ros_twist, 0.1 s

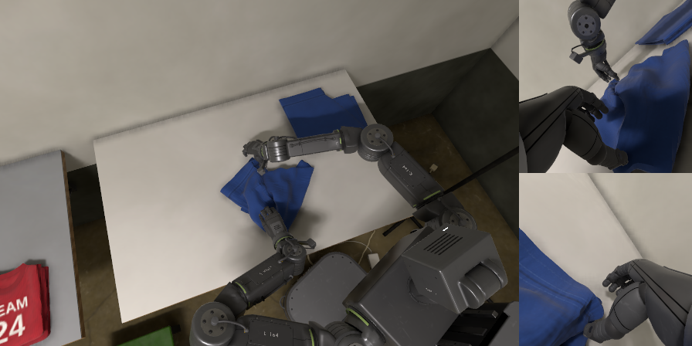R 663 -28 37, 0 -1 -100, 99 13 0, 57, tips 13 4 104, 17 74 105, 3 74 105, -11 75 102, -23 75 92. L 436 85 64, 32 -11 -94, -89 30 -34, 58, tips 13 -4 105, 17 -74 105, 3 -74 105, -11 -75 102, -23 -73 92. Base. Camera 276 303 1080, 29 -27 -92, -67 -74 1

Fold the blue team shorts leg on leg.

right_twist: {linear: {x: 0.000, y: 0.000, z: 0.000}, angular: {x: 0.00, y: 0.00, z: 0.00}}
right_gripper: {position: 0.057}
right_thumb: {thumb_x: 0.000, thumb_y: 0.000, thumb_z: 0.000}
right_index: {index_x: 0.000, index_y: 0.000, index_z: 0.000}
right_middle: {middle_x: 0.000, middle_y: 0.000, middle_z: 0.000}
right_ring: {ring_x: 0.000, ring_y: 0.000, ring_z: 0.000}
right_little: {little_x: 0.000, little_y: 0.000, little_z: 0.000}
left_twist: {linear: {x: 0.000, y: 0.000, z: 0.000}, angular: {x: 0.00, y: 0.00, z: 0.00}}
left_gripper: {position: 0.057}
left_thumb: {thumb_x: 0.000, thumb_y: 0.000, thumb_z: 0.000}
left_index: {index_x: 0.000, index_y: 0.000, index_z: 0.000}
left_middle: {middle_x: 0.000, middle_y: 0.000, middle_z: 0.000}
left_ring: {ring_x: 0.000, ring_y: 0.000, ring_z: 0.000}
left_little: {little_x: 0.000, little_y: 0.000, little_z: 0.000}
cmd_vel: {linear: {x: 0.000, y: 0.000}, angular: {z: 0.00}}
